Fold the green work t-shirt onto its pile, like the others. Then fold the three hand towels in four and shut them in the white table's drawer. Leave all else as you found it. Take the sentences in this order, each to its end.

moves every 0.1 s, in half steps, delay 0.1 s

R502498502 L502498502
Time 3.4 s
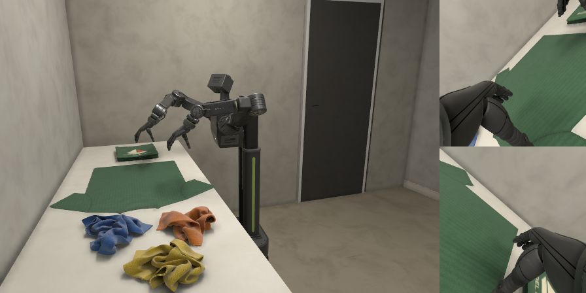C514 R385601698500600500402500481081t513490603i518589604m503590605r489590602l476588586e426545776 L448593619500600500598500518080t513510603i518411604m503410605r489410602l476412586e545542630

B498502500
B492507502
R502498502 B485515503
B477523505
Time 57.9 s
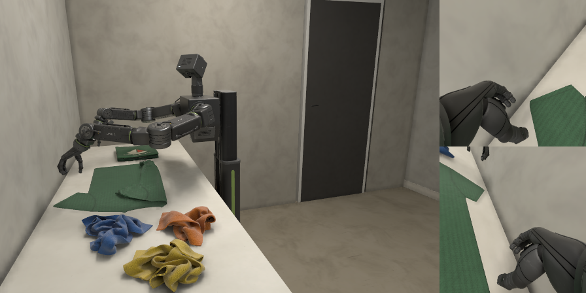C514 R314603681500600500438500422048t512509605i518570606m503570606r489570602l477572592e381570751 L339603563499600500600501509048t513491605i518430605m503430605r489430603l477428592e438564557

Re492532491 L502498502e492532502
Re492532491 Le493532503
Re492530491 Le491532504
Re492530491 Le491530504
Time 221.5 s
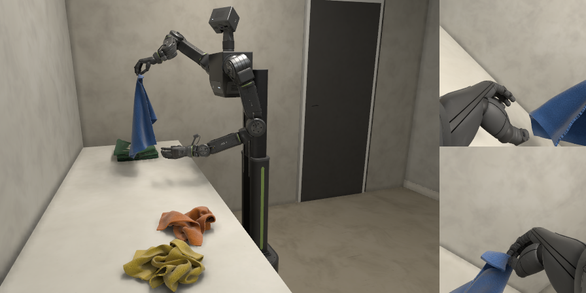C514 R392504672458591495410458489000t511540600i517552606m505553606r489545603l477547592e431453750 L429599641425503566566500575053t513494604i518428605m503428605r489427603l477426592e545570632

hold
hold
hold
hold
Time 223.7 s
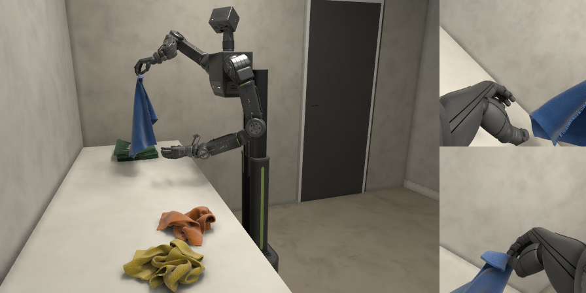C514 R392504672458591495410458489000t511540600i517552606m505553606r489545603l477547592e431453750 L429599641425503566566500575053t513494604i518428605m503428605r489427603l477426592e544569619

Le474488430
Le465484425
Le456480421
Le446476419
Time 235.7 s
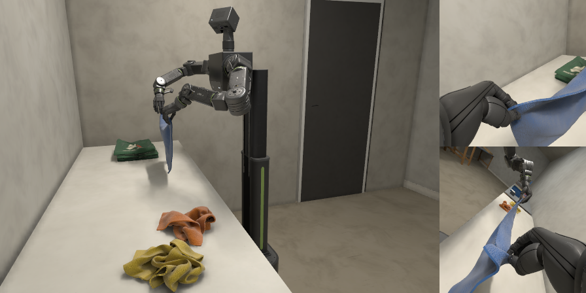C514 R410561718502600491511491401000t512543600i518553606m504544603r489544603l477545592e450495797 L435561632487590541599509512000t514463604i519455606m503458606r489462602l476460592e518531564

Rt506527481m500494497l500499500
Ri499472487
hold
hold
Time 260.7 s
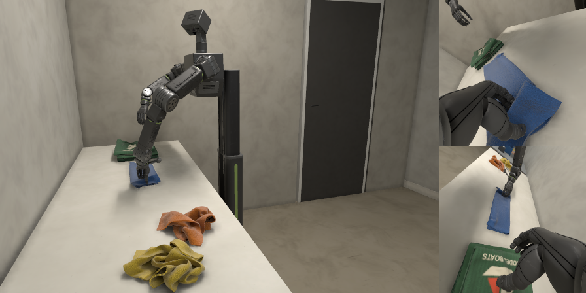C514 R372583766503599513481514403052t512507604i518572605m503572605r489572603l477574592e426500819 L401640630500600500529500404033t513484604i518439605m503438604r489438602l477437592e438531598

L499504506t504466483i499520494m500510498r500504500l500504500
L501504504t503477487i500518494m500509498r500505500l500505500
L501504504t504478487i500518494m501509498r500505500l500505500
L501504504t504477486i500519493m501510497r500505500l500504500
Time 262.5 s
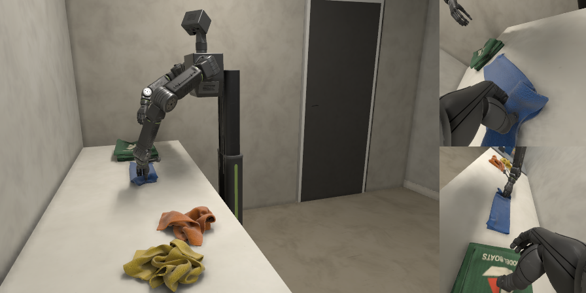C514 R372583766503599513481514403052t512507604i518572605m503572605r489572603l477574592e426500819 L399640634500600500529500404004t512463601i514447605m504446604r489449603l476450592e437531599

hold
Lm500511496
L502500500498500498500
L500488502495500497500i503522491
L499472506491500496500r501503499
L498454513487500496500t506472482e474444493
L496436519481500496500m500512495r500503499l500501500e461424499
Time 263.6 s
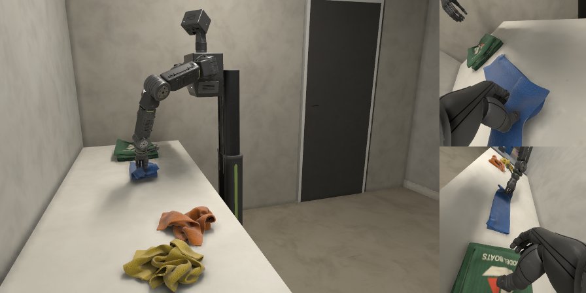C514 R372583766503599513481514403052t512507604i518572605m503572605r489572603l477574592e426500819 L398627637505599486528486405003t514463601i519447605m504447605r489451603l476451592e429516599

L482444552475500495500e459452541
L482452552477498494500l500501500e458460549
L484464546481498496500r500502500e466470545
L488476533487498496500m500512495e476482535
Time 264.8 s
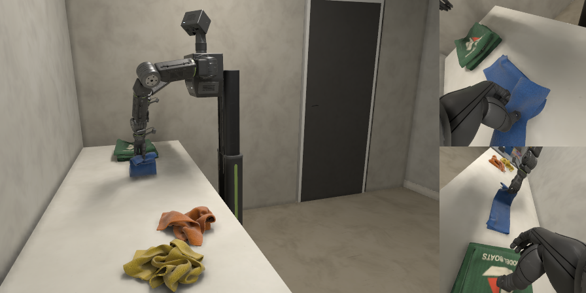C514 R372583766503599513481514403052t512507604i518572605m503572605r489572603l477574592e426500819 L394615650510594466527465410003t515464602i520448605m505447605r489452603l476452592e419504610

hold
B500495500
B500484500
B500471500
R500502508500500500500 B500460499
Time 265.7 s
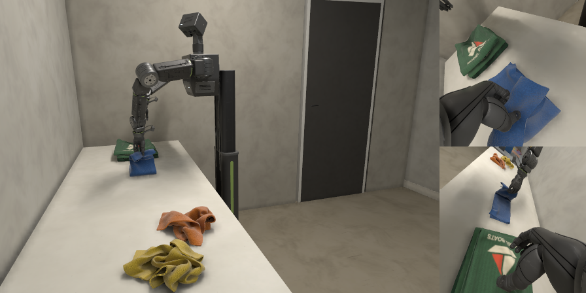C514 R365584787503599514480514403052t512507604i518572605m503572605r489572603l477574592e420500839 L387615671510594466526465410003t515464602i520448605m505447605r489452603l476452592e412504631

B500477500
hold
hold
hold
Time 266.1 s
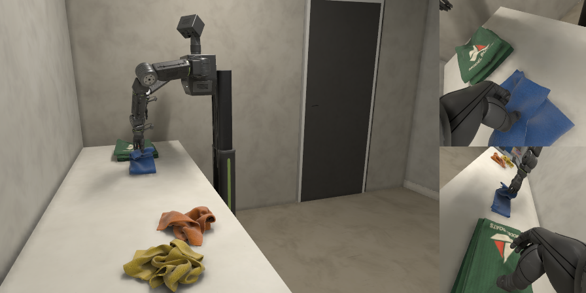C514 R362584797503599513480514403052t512507604i518572605m503572605r489572603l477574592e417500850 L384615681510594466526465410003t515464602i520448605m505447605r489452603l476452592e409504640

hold
hold
hold
hold
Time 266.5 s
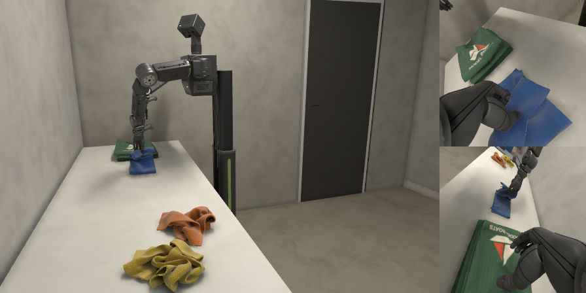C514 R363583796503599514480514403052t512507604i518572605m503572605r489572603l477574592e417500849 L385615680510594467527465410003t515464602i520448605m505447605r489452603l476452592e409504640

hold
hold
hold
hold
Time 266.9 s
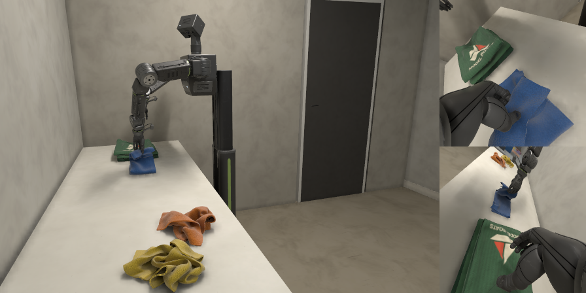C514 R363584796503599514480514403052t512507604i518572605m503572605r489572603l477574592e417500849 L384615680510594466526465410003t515464602i520448605m505447605r489452603l476452592e409504641

hold
hold
L500500508496500499500
L497504517489500498500e487508527
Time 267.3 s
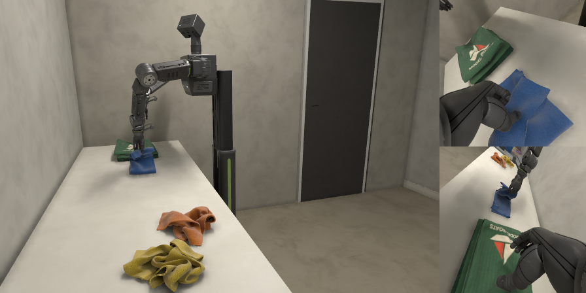C514 R363583796503599514480514403052t512507604i518572605m503572605r489572603l477574592e417500849 L384615680510594466527465410003t515464602i520448605m505447605r489452603l476452592e409504641

L492510532481500496500e480522545
L488518545474500493500e476532564
L484526554466500490500e476546578
L480532557461500489500t503469480i497522490e481560589
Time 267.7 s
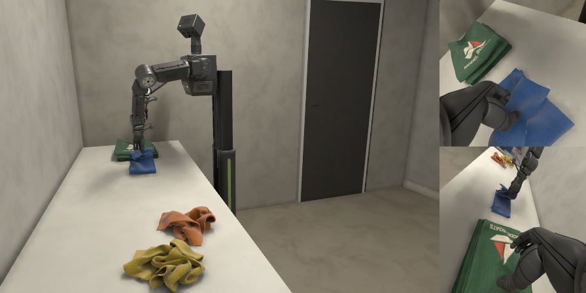C514 R363583796503599514480514403052t512507604i518572605m503572605r489572603l477574592e417500849 L383616683512591460526458413003t515464602i520448605m505447605r489452603l476452592e406506647

L480540557459500490500r501502499e488574598
L484544552461500489500i497523490m499512495e498582604
L488548543464500491500e511588598
L490548534468500492500e522588592
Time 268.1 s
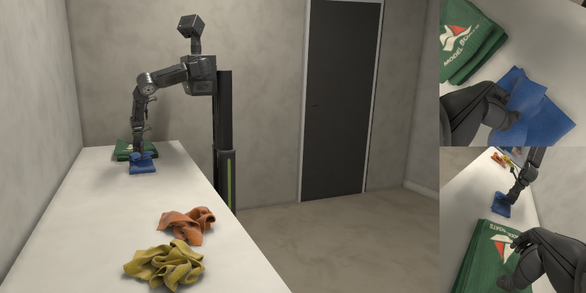C514 R362584797503599514480514403052t512507604i518572605m503572605r489572603l477574592e417500849 L380622693518577439522437426003t514464602i518448605m504448605r489453602l476452592e404518662

L495542525475500495500t504468479l501501500e525576579
L497532517483500495500r500501500e524560563
L500518508489500498500m500512495
Lr500501500
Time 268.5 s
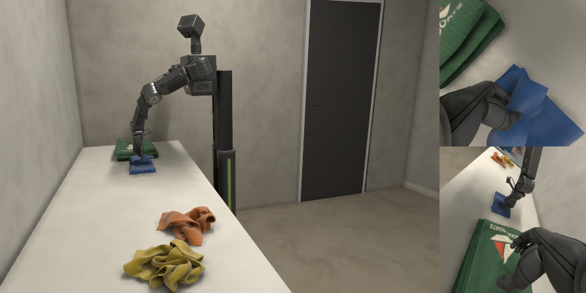C514 R363583796503599514480514403052t512507604i518572605m503572605r489572603l477574592e417500849 L378629698522566428519425437003t515465602i519449605m504448605r490454602l477453592e407531676

hold
L504500497t504467478r500501500
Li497523489
hold
hold
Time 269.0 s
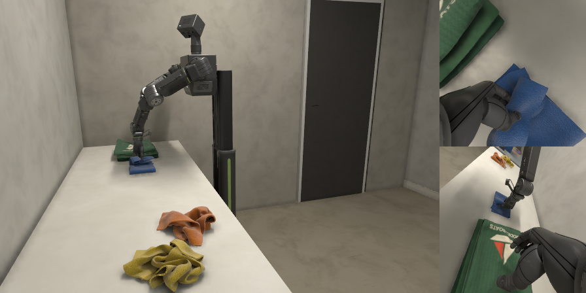C514 R363583796503599514480514403052t512507604i518572605m503572605r489572603l477574592e417500849 L378630698522564427519423438003t515465603i519449605m503449605r489454602l477453592e408533678

hold
L504498497
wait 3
L502496502502500500500t503467479
L501496504504500501500t502475487i498517493m501509497r500499500l499499500
L499494506t499497498i498504498m500500499r500492500l500494500e505506493
L499494506504502501500t498518502i499489500m500489500r500485500l499484500e504508491
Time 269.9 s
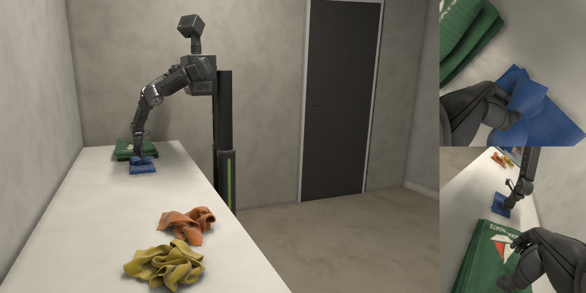C514 R363584796503599514480514403052t512507604i518572605m503572605r489572603l477574592e417500849 L378630699522565427519424438003t515465603i519449605m503449605r489454603l477453592e408532677

Lt497523502i499486500m500485500r501481499l500482500
Lt497524501i499485500m500485500
Lt499512500i500493500m500494500l501493499
Lt500503500i500499500r500498500
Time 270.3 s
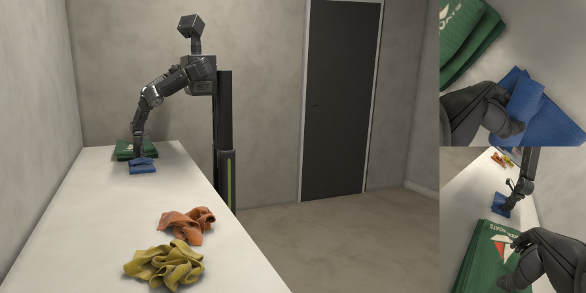C514 R363583796503599514480514403052t512507604i518572605m503572605r489572603l477574592e417500849 L377630700521566428518425436037t512485605i518435606m503435605r490436602l477435592e408533676

Lt501498500m500502500
Ll500499500
L502498502502500502500
L500498508507500503500t500499500
L498496519511498504500e506508491
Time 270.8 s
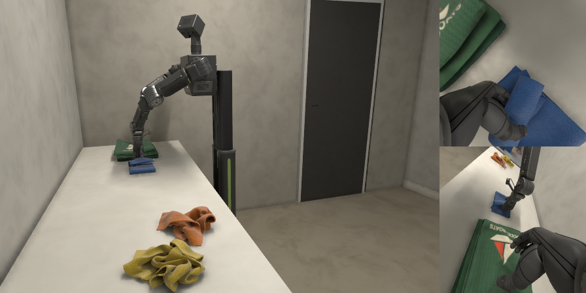C514 R363583796503599514480514403052t512507604i518572605m503572605r489572603l477574592e417500849 L377630700521567429519425436040t513487605i518434606m503434605r490434602l477432592e408533676

L494496530518498507500e510514488
L491496538524498508500e513518481
L488496545531500510500e514520477
L487492551537500511500e515520471
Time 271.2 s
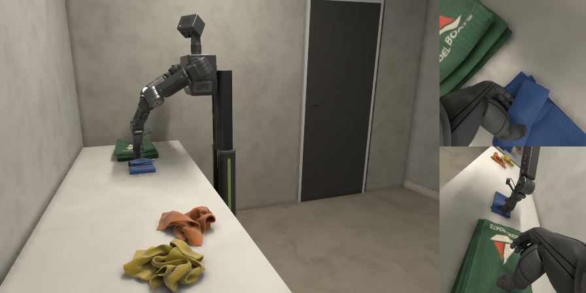C514 R363583796503599514480514403052t512507604i518572605m503572605r489572603l477574592e417500849 L376629704520573435521432430040t513487605i518434606m503434605r490434602l477432592e409534674

L488488555541500512500e518522466
L491480547543500514500e520522455
L494472530541498514500e521516441
L501456514537496513500
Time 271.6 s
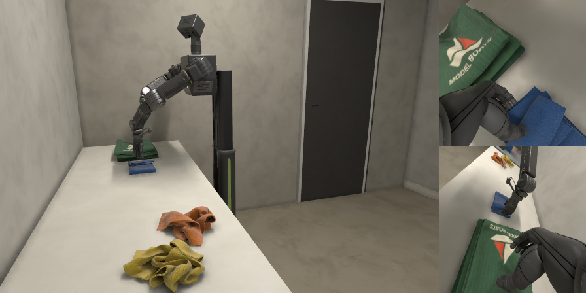C514 R363584796503599514480514403052t512507604i518572605m503572605r489572603l477574592e417500849 L374628714514587452525450417040t513487605i518434606m503434605r490434602l477432592e412538668

L509440504533494512500
L514430499530494508500
L518430497526492507500e526494426
L523436492520490506500t500501500i500499500m500499500l500499500e532500433
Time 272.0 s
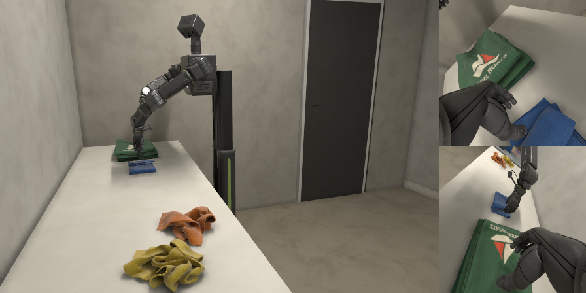C514 R363583796503599514480514403052t512507604i518572605m503572605r489572603l477574592e417500849 L374620716509595471530470410040t513487605i518434606m503434605r490434602l477432592e415537655

L527444483515488505500e537504436
L531450470511486504500t500502500r500499500e542506435
L535454461509486504500m500499500e553512435
L538462454509488502500i500499500l500499500e559516438
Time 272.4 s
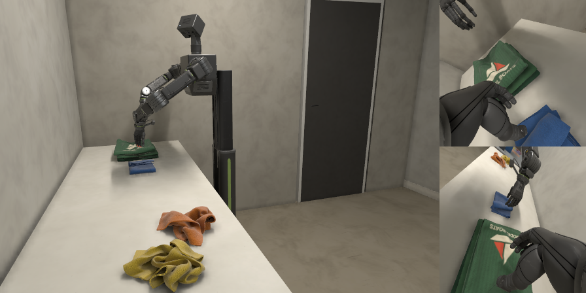C514 R363584796503599514480514403052t512507604i518572605m503572605r489572603l477574592e417500849 L377610715507598482536480409041t513487605i518434606m503434605r490434602l477431592e421537643

L538468452507490503500r500499500e560516444
L532476455506490501500m500499500e554514453
L528484464504492501500e544510465
L520490476e530506478
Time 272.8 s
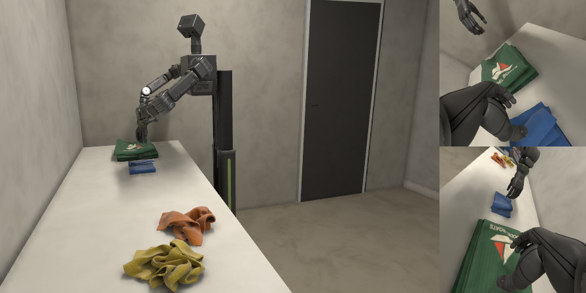C514 R363583796503599514480514403052t512507604i518572605m503572605r489572603l477574592e417500849 L382605708506599486542485411043t513488605i518433606m503433605r490433602l477431592e430540633

L511494486
hold
hold
hold
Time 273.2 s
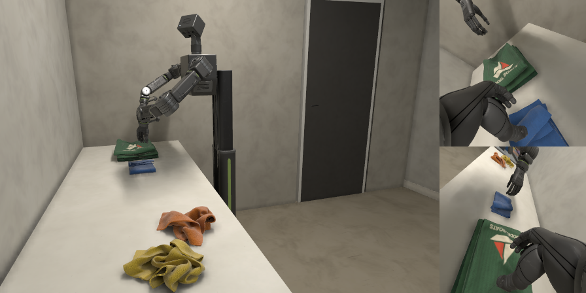C514 R363583796503599514480514403052t512507604i518572605m503572605r489572603l477574592e417500849 L385603704506599488545486412043t513489605i518433606m503432605r490432602l477430592e434540630

hold
L504498499502500500500
L508496500506502499500
L515492503512506498500
L521488504518510497500
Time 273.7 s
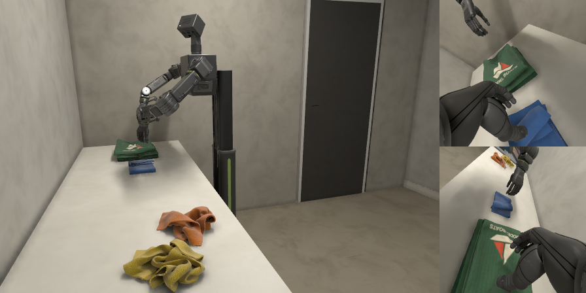C514 R363583796503599514480514403052t512507604i518572605m503572605r489572603l477574592e417500849 L385603705506599489544488411043t513489605i518433606m503432605r490432602l477430592e435540630

L525482505526514495500
L527474505534514496500
L527462505542512498500
L523452502547510503500e536488465
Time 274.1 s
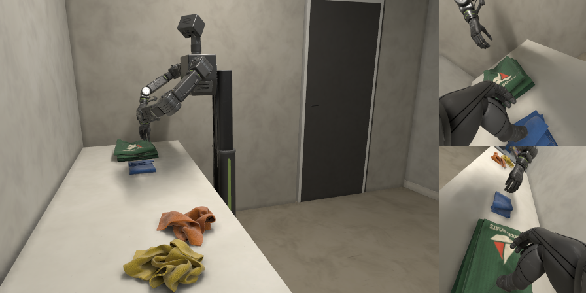C514 R363584796503599514480514403052t512507604i518572605m503572605r489572603l477574592e417500849 L389600706509600504537500407043t513489605i518433606m503432605r490432602l477430592e437540627

L516440497553504508500e539482460
L504430489556496514500e543478459
L490422478557486520500e551478458
L474418462554474524500e557476458
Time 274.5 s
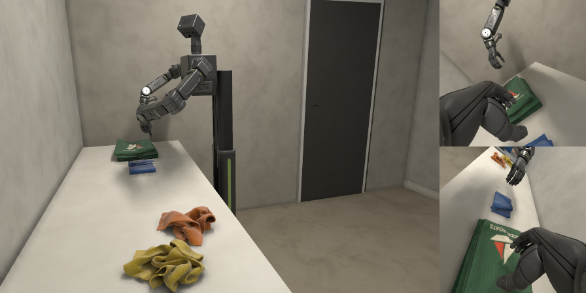C514 R363583796503599514480514403052t512507604i518572605m503572605r489572603l477574592e417500849 L391590707504594533535529411043t513489605i518433606m503432605r490432602l477430592e444537620

L458418443546462528500e561474458
L448422420536450530500e563470459
L441434397526440528500e566468461
L443450374512434522500e568464462
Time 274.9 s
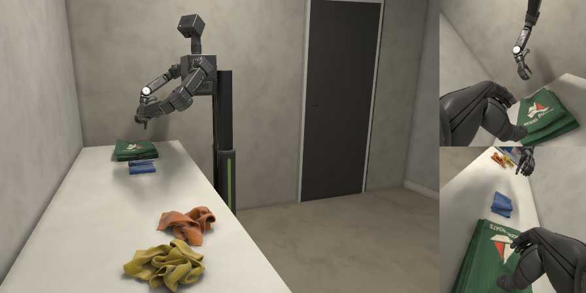C514 R363584796503599514480514403052t512507604i518572605m503572605r489572603l477574592e417500849 L383576698481582554545556431043t513489605i518433606m503432605r490432602l477430592e454532613

L452468357498430513500e569460466
L466486344486430503500e569456468
L488504341478434492500e566454473
L509518344470442483500e564452475
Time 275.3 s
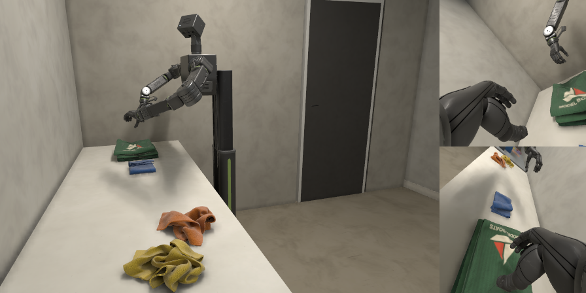C514 R363583796503599514480514403052t512507604i518572605m503572605r489572603l477574592e417500849 L374571674456580541564560452043t513489605i518433606m503432605r490432602l477430592e465526607

L531528354468452472500e561452480
L552534368467462464500e558450483
L570534389470474459500e555454487
L580530409475484456500e549456491
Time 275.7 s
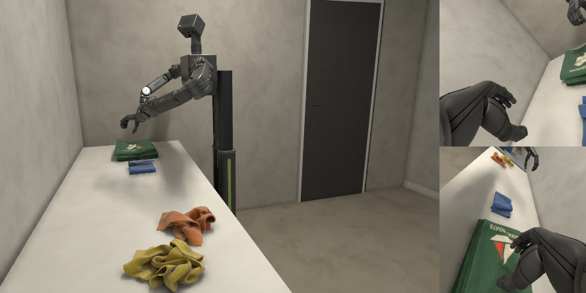C514 R363583796503599514480514403052t512507604i518572605m503572605r489572603l477574592e417500849 L379576650462591514583541463043t513489605i518433606m503432605r490432602l477430592e475518603

L584524429480492457500e544460494
L584520447486498458500e538460495
L576512463491502463500e532468498
L566508475494504469500
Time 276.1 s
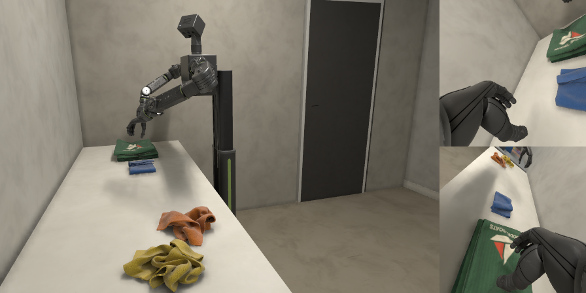C514 R363583796503599514480514403052t512507604i518572605m503572605r489572603l477574592e417500849 L393580637484599502592515464043t513489605i518433606m503432605r490432602l477430592e483511602

L556504485497506474500
L543500492499506482500
L530498496500504488500
hold
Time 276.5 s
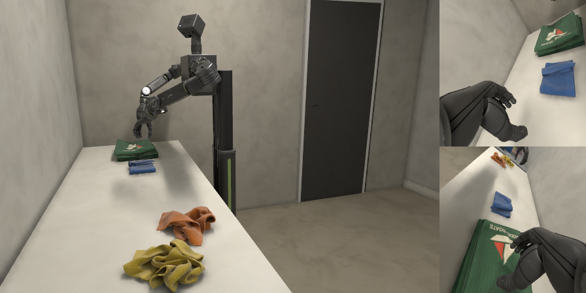C514 R363583796503599514480514403052t512507604i518572605m503572605r489572603l477574592e417500849 L401581634497600500592502461043t513489605i518433606m503432605r490432602l477430592e487506602

hold
hold
L502500500
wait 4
L500500502
L501500504
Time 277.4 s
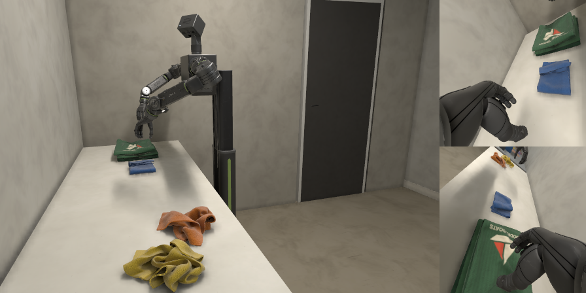C514 R363583796503599514480514403052t512507604i518572605m503572605r489572603l477574592e417500849 L403581634500600500592500461043t513489605i518433606m503432605r490432602l477430592e488506602

hold
hold
hold
R504498487500498500500i500501500m500501500r500501500l500501500
R505500473502496500500t500499500i500502500m500502500r500502500l500502500
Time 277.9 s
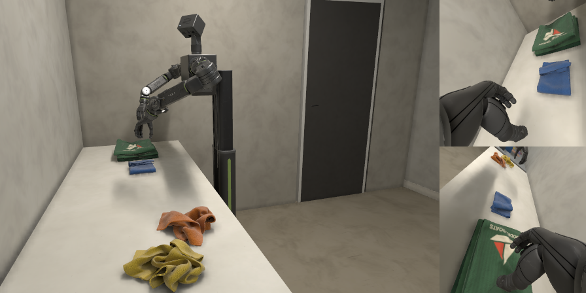C514 R363583796503599514480514403052t512507604i518572605m503572605r489572603l477574592e417500849 L403581634500600500592500461043t513489605i518433606m503432605r490432602l477430592e488506602

R509500451504494501500
R512502435506492501500t500498500i500502500m500502500r500502500l500501500
R514504414506488501500t500498500m500502500l500502499
R515508399508486500500t500497500i500502500m500502500r500502500
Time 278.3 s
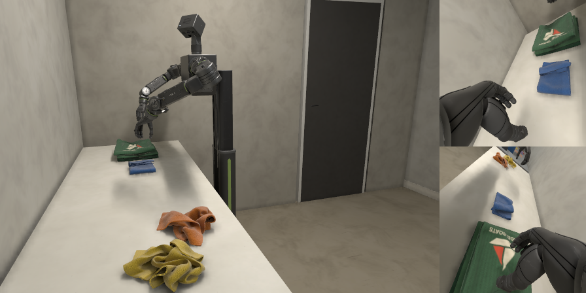C514 R363584790502599516483516403055t512506604i518574605m503573605r489574603l477575592e413501848 L403581634500600500592500461043t513489605i518433606m503432605r490432602l477430592e488506602

R518512391508486500500i500502500m500502500r500502500l500502499
R519516386508486500500t500498500i500502500m500502500
R521518386508484500500t500497500i500502500m500503500r500502500e418522436
R521520386508484500500i500502500r500502500e417522426
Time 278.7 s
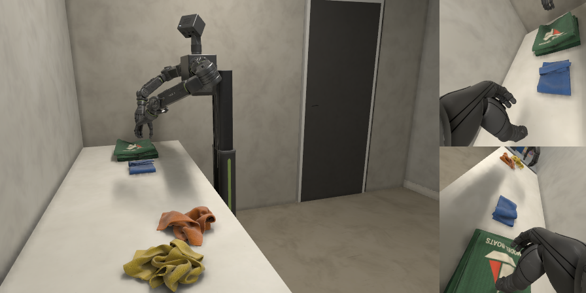C514 R366586773501598521491521403060t512503604i518576605m503576605r489576603l477577591e402504841 L403581634500600500592500461043t513489605i518433606m503432605r490432602l477430592e488506602

R521522388508484500500t500497500i500503500m500503500r500503500l500501500e419524418
R521526388508484500500l500502500e424530411
R522528390508484500500t500497500i500503500m500502500r500503500l500503499e428530404
R522530392508484500500m500502500l500503499e435532396
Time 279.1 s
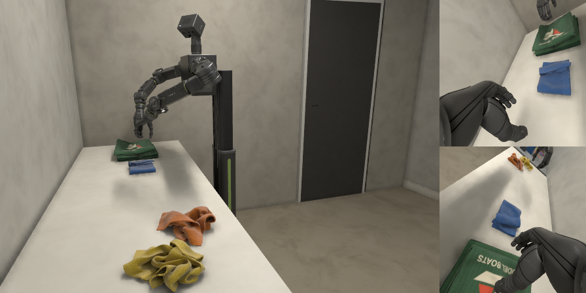C514 R368589754499597526500526403066t512500604i518579605m503579605r489579603l476579590e388508828 L403581634500600500592500461043t513489605i518433606m503432605r490432602l477430592e488506602

R524530393508484500500t500497500i500503500m500503500r500503500l500504498e443532393
R524532393508484500500e450530389
R524532393508486500500t500498500i500502500m500502500r500503499l500502499
R522532394508486500500t500498500i500502500m500502500l500503499
